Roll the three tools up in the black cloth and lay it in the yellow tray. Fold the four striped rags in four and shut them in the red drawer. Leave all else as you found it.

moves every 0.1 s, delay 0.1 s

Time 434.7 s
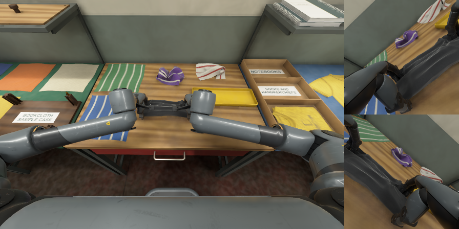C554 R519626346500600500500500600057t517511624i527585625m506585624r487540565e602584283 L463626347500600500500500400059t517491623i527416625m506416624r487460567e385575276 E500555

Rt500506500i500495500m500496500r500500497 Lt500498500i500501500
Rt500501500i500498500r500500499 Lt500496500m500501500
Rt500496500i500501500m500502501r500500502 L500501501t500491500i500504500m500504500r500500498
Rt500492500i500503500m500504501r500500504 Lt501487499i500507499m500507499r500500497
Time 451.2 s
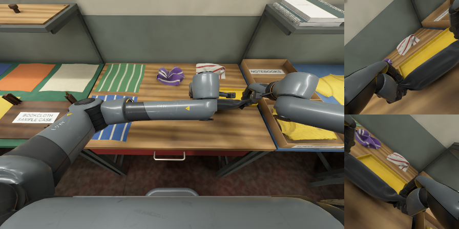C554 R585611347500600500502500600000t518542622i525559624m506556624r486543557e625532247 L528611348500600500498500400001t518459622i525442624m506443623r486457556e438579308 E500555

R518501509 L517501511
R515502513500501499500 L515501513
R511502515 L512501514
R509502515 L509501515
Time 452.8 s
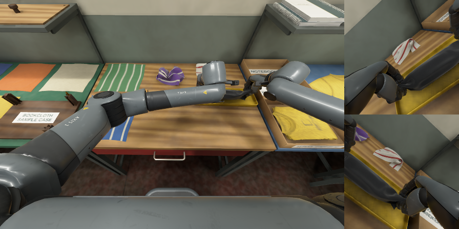C554 R595617367500600500503500600000t518542622i525559624m506556624r486543557e625554258 L539617369500600500497500400001t518459622i525442624m506443623r486457556e453574310 E500555

R500507505 L500508504
R500506504 L500507504e500499500
R500506504 L500506504
R500506504 L499506504
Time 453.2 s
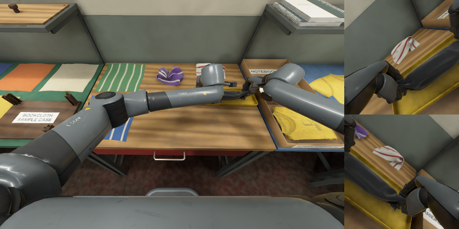C554 R595621369500600500503500600000t518542622i525559624m506556624r486543557e624558260 L539621371500600500497500400001t518459622i525442624m506443623r486457556e454574310 E500555

R500506503 L499507503
R500506503 L500506503
R500505502 L500504502
R500503501 L500503501
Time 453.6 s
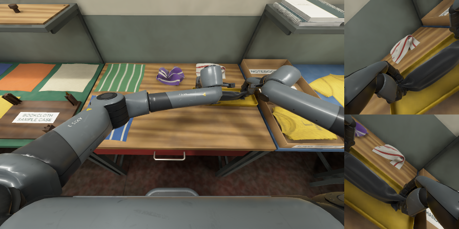C554 R595623371500600500503500600000t518542622i525559624m506556624r486543557e623560261 L539623373500600500497500400001t518459622i525442624m506443623r486457556e455575309 E500555

R500502500
L500501500
hold
hold
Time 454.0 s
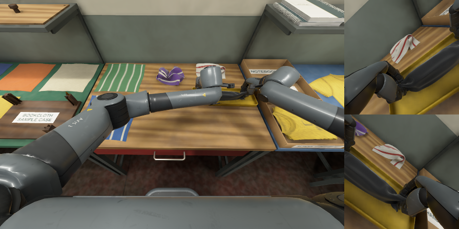C554 R595624371500600500503500600000t518542622i525559624m506556624r486543557e623561261 L539624373500600500497500400001t518459622i525442624m506443623r486457556e455575309 E500555

hold
hold
hold
hold
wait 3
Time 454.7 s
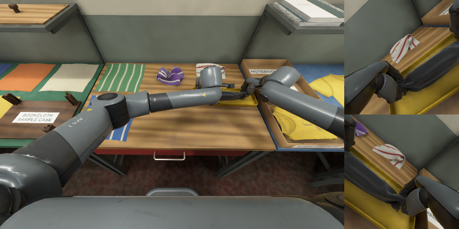C554 R595624371500600500503500600000t518542622i525559624m506556624r486543557e623561261 L539624373500600500497500400001t518459622i525442624m506443623r486457556e455575309 E500555

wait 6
Rt500507498 Lt500493498
Rt500501499i500496499m500499499r500498504 Lt500494498i500505499m500503499
Rt499494501i500501500m500504500r500498507 Lt500495499i500504499r500500501
Rt499491501i500502500m500505501r500500507 Lt500500499i500501500m500501500r500501504
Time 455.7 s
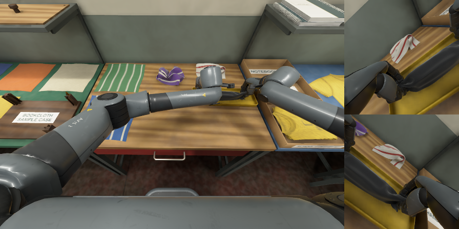C554 R595624371500600500503500600000t518542622i525558624m506556624r487542558e623561261 L539624373500600500497500400001t517460622i524442624m506443623r486457556e455575309 E500555

Rt499491502i500503501r500500506 Lt500505501i500498500m500498501r500500507
Rt500496501r500499504 Lt500507501i500497500m500497501r500502508
Rt500497500i500503500m500503500r500499502 Lt499509502i501495501m500494501r500502506
Lt500506501i500496500m500496500
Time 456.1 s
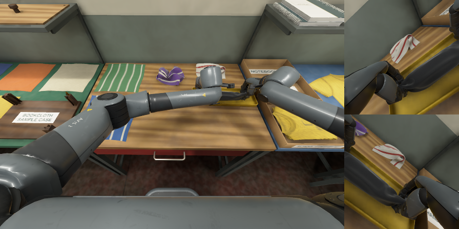C554 R595624371500600500503500600012t517532624i525561625m506560625r487541566e623561261 L539624373500600500497500400007t517464623i525441624m506441624r487459563e455575309 E500555

L499500500t500503500
Rt500499500
Rt500497500i500503500m500503500 Lt500502500i500497500m500497500
R500500500
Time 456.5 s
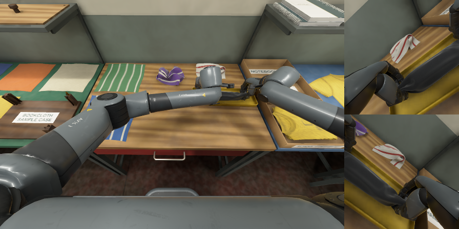C554 R595624371500600500503500600015t517531623i525563624m506563624r487540567e623561261 L538624373500600500497500400016t517470623i525437624m506437624r487460566e455575309 E500555

Lt500502500
L500500500
Rt500497500i500502500m500502500 Lt500503500i500498500m500497500
Ri500502500
R500500500m500502500 Li500498500m500498500
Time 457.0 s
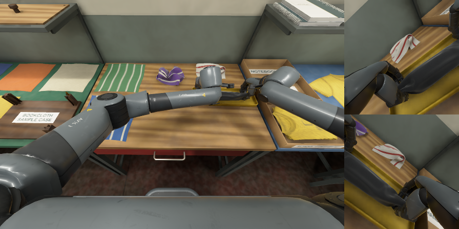C554 R595624371500600500503500600022t516528623i525566624m506566624r487540567e623561261 L538624373500600500497500400022t517472623i525434624m506434624r487460566e455575309 E500555

hold
Rt500497500i500503500m500503500 Lt500503500i500497500m500498500
L499500500
hold
hold
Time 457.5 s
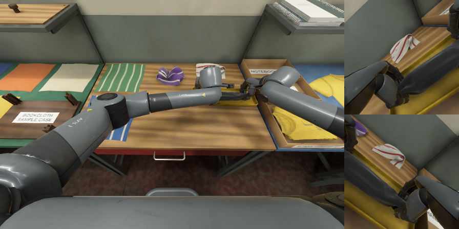C554 R595624371500600500503500600029t516524623i526570624m506570624r487540567e623561261 L538624373500600500497500400029t517476623i526430624m506430624r487460566e455575309 E500555

R501498500t500499500i500501500m500501500 L499497500t500502500i500499500m500499500
R502494500 L498494500t500501500
R502490500t500499500i500501500m500501500 L498490500t500501500i500499500m500498500
R502487500 L497488499t500501500m500499500
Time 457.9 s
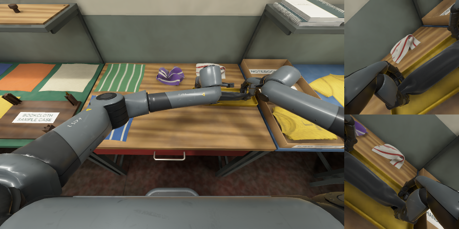C554 R595623371500600500503500600032t516523623i526571625m506571624r487540567e623561261 L538623373500600500497500400032t517477623i526429624m506429624r487460566e454575309 E500555

R502486500 L497485499
R502484500 L497483500
R499483501499499500500t501499500i500501500m500501500 L495482501499502500500t500501500i500499500m500499500
R494481503497496500500 L493481502498506500500
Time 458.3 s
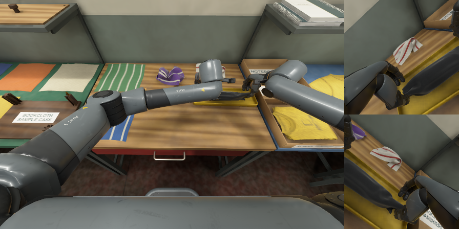C554 R596617371500600500503500600033t516522623i526571625m506571624r487540567e624557261 L537617373500600500497500400033t517478623i526429624m506428625r487460566e452573310 E500555

R490480505495494500500 L491480504496509501500e489487506
R486479508494492500500 L491480506495512501500e489485506
R484480509493490499500t500499500 L491480507494513501500
R484481509492489499500 L491481507494514501500
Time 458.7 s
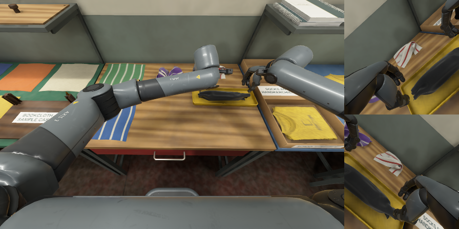C554 R592609373500600494495506600034t517522623i526572625m506572625r487540567e622555266 L533608374499600495484495401035t517479623i526428625m506427625r487460566e448568313 E500555

R486484508493491499500 L492484506495512501500
R489488506495493499500 L494488504496509501500
R493493503497496499500 L497493502497505501500
hold
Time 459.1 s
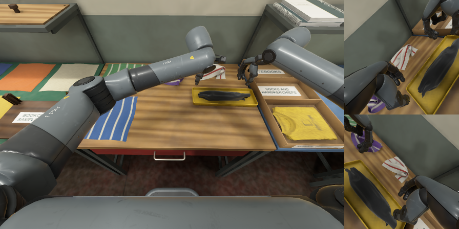C554 R587602376503599484481516597035t517521623i526572625m506572625r487540567e619556275 L530602376496599488467487406035t517479623i526428625m506427625r487460566e446564314 E500555

hold
hold
hold
R499500500 L498500499
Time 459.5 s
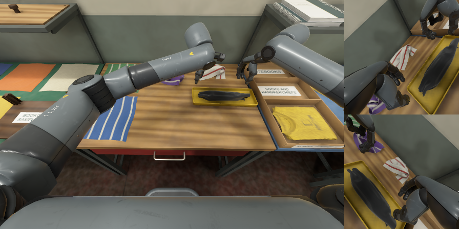C554 R586601376504598483480517596035t517521623i526572625m506572625r487540567e618556276 L530601377495599487466486407035t517479623i526428625m506427625r487460566e446563314 E500555

R498500500 L497500499 B501500497
R496500499500499500500 L496500499 B503500494
R496500499 L496500498500499500500 B504500491
R495500499500499501500 L495501497 B504500488
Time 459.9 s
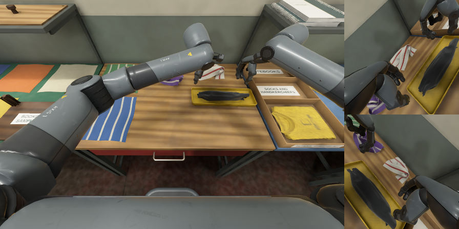C554 R585601376504598483479517596035t517521623i526572625m506572625r487540567e618556276 L528601376495599487466486407035t517479623i526428625m506427625r487460566e444564314 E500555

R492500498500498501500 L492500495500498500500 B505500485
R489499498500498500500 L489500494 B506500483
R486500500500498500500 L486500495500498500500 B507500482
R482500501500497500500 L483500496500497500500 B508500480
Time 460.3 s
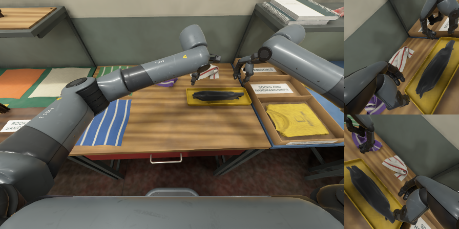C554 R581601376504599483477517596035t517521623i526572625m506572625r487540567e617556277 L524601374496599487468486406035t517479623i526428625m506427625r487460566e440565313 E500555

R480500501500496500500 L481500495500496500500 B509500479
R480500501500496500500 L480500494500496500500 B509500478
R478500501500496500500 L479500493499496500500e481501497 B509500478
R477499501500496500500e494500510 L478500493499496500500 B509500477
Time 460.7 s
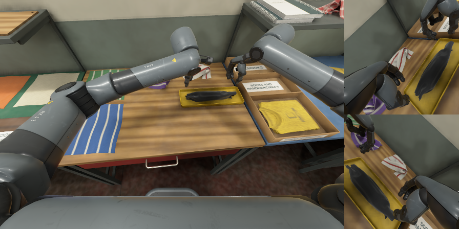C554 R572601376505598483472517594035t517521623i526572625m506572625r487540567e615558280 L516601372497599487474487404035t517479623i526428625m506427625r487460566e432567311 E500555

R477499501500496500500 L477500493500496500500 B509500477
R477500501500496500500 L477500493500496501500 B508500478
R477500501500496500500 L478500493499496501500 B508500479
R477500501500496500500 L479499493499496500500 B508500481
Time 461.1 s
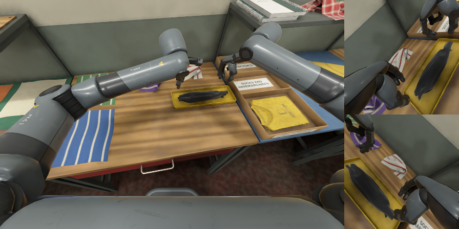C554 R562601377506598484466518592035t517521623i526572625m506572625r487540567e612558284 L506601368497599487480486403035t517479623i526428625m506427625r487460566e423568309 E500555

R478499501500496500500 L479500494500496500500 B507500482
R479500501500496500500 L480501495500496500500 B506500485
R481500501500496500500 L483500494500496500500 B505500487
R484499501500497500500 L485499495500497500500 B504500490
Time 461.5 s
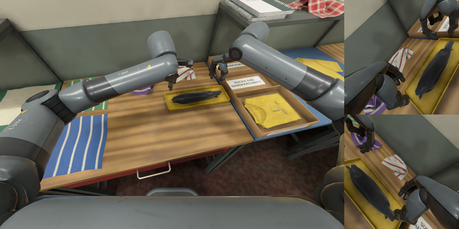C554 R553601377507598484460518590035t517521623i526572625m506572625r487540567e609560288 L497601366498599487486486402035t517479623i526428625m506427625r487460566e416570306 E500555

R486500501501498500500 L487500496499498500500 B503500492
R488500501501498500500 L489500498499498501500 B502500495
R490499501500498500500 L492499499500498501500
R493499502 L493499499
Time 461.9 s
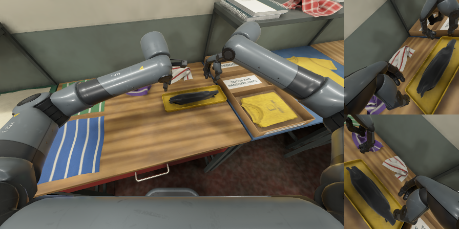C554 R547601378508598485457517589035t517521623i526572625m506572625r487540567e606561291 L492601365498599486490486402035t517479623i526428625m506427625r487460566e412570304 E500555

R495500501500499500500 L495500499500499500500
R496500501 L497500500
L499500500
hold
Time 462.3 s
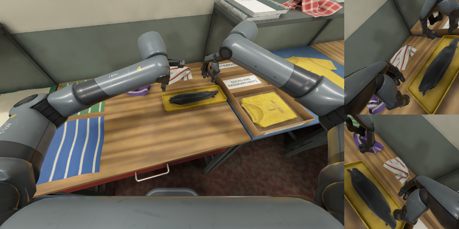C554 R545601379508598485456517588035t517521623i526572625m506572625r487540567e605562293 L490601365498599486491486401035t517479623i526428625m506427625r487460566e411570304 E500555

hold
R500500502 L500500503500503500500
R500500504 L500501508501506500500t500499500
R499500507499501499500t500504500i500498500m500498500r500500499 L499503514502509500500i500501500m500501500
